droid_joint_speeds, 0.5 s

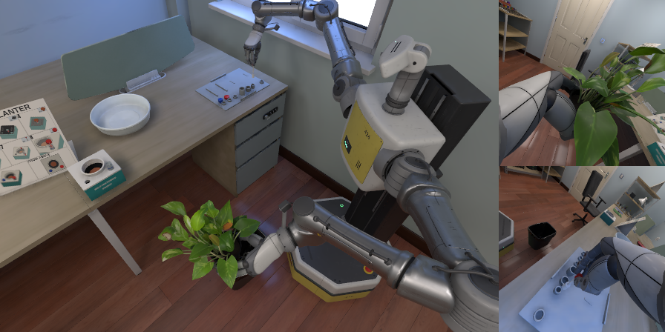R joints 22 115 -43 69 158 -77 -86, 390 -736 917, 0 0 -100, 67 74 0, 3, tips 17 40 134, 26 60 135, 6 59 135, -11 46 60. L joints 100 94 -98 133 -152 61 -10, 619 334 982, 78 -45 -43, -50 -87 0, 71, tips 12 -8 134, 25 -100 137, 8 -92 135, -11 -47 60. Torso joints 556. Base. Camera 608 659 1681, -10 -65 -75, -99 13 1

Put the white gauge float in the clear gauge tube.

[0.00, 0.01, 0.01, 0.00, 0.00, -0.01, 0.01, 1.00, -0.002, -0.001, 0.000, 0.000, 0.000, 0.000, 0.000, 0.000, 0.000, 0.000, 0.000, 0.000, 0.00, 0.00, 0.00, 0.00, 0.00, 0.00, 0.00, 0.46, 0.000, 0.000, 0.000, 0.000, 0.000, 0.000, 0.000, 0.000, 0.000, 0.000, 0.000, 0.000, 0.000, 0.000, 0.000, 0.000]
